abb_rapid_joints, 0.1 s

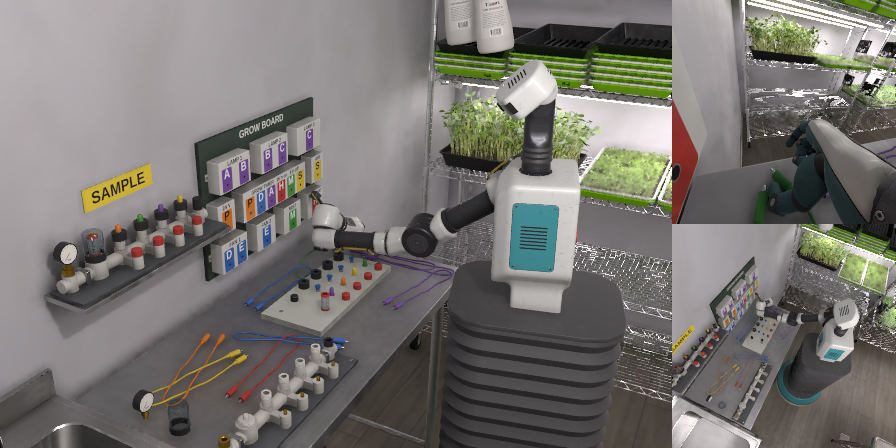R joints 47 10 38 -46 -94 139, 551 -491 12, 25 -46 -85, -73 -67 15, 38, tips 17 11 115, 15 84 116, 6 43 74, -10 40 66, -22 39 60. Torso joints 341. Base. Camera 38 1513 975, 24 -88 -40, -96 -26 0
MoveAbsJ [47.4,10.0,38.0,-45.8,-93.7,139.0], vmax, fine, tool0;
g_MoveTo 38.0;
Set_thumb [16.7,10.9,115.5];
Set_index [15.3,84.2,116.5];
Set_middle [6.2,43.4,74.2];
Set_ring [-9.6,40.0,66.0];
Set_little [-21.7,39.0,59.5];
Set_torso [340.8];
Set_base [0.0,0.0,0.0];

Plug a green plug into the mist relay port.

MoveAbsJ [48.0,9.4,36.2,-46.1,-93.3,139.9], vmax, fine, tool0;
g_MoveTo 39.7;
Set_thumb [14.3,9.4,115.5];
Set_middle [6.1,43.4,73.8];
Set_ring [-9.7,40.0,65.5];
Set_little [-21.5,39.0,59.6];
Set_base [0.0,0.1,0.0];
